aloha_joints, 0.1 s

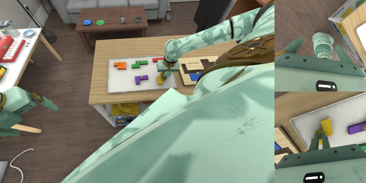R joints 48 85 -82 115 84 -66 -85, 303 -429 32, 0 0 -100, 64 77 0, 13. L joints 71 36 -63 122 134 -142 135, 389 143 237, 0 0 -100, 0 -100 0, 110. Torso joints 352. Head -41 62. Camera 109 -43 589, 35 -31 -88, -66 -75 0
[1.248, 0.629, -1.096, 2.124, 2.346, -2.486, 2.350, 1.00, 0.832, 1.476, -1.431, 2.007, 1.463, -1.144, -1.482, 0.11, 0.352, -0.721, 1.083]

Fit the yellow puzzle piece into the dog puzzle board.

[1.247, 0.630, -1.096, 2.125, 2.346, -2.486, 2.350, 1.00, 0.836, 1.486, -1.427, 2.021, 1.471, -1.154, -1.477, 0.00, 0.352, -0.721, 1.083]
